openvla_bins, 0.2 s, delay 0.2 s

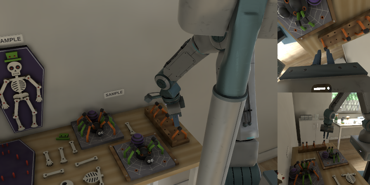R 152 118 1187, 23 76 60, -7 -60 79, 17. Base. Camera 846, 2 -85 -52

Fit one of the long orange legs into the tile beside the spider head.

130 140 137 126 123 121 39 128 128 128
